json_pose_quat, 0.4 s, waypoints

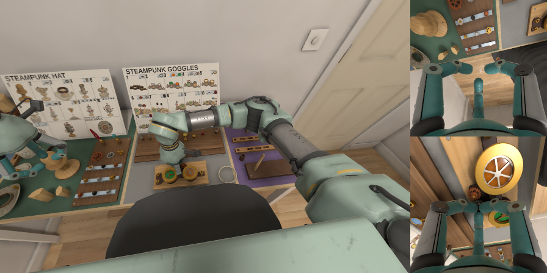R 392 65 836, 0 0 -100, -67 74 0, 6, tips 0 -11 132, 10 5 132, -10 6 132. L 346 374 1035, 0 0 -100, 26 -97 0, 25, tips 0 20 133, 18 -10 133, -18 -10 133. Base. Head -8 52. Camera 100 -8 1386, 61 -9 -79, -14 -99 0
{"right": {"position": [0.392, 0.065, 0.836], "rotation": [0.000, -0.358, 0.934, 0.002], "gripper": 0.006, "thumb": [0.000, -0.011, 0.132], "index": [0.010, 0.005, 0.132], "middle": [-0.010, 0.006, 0.132]}, "left": {"position": [0.346, 0.374, 1.035], "rotation": [0.001, 0.992, 0.130, 0.000], "gripper": 0.025, "thumb": [0.000, 0.020, 0.133], "index": [0.018, -0.010, 0.133], "middle": [-0.018, -0.010, 0.133]}, "base": [0.000, 0.000, 0.000], "head": [-0.140, 0.907]}

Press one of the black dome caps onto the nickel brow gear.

{"right": {"position": [0.392, 0.066, 0.838], "rotation": [0.000, -0.357, 0.934, 0.001], "gripper": 0.004, "thumb": [0.000, -0.012, 0.132]}, "left": {"position": [0.357, 0.362, 1.034], "rotation": [0.001, 0.993, 0.121, 0.000], "gripper": 0.015, "thumb": [0.000, 0.017, 0.131], "index": [0.014, -0.008, 0.131], "middle": [-0.015, -0.008, 0.131]}}
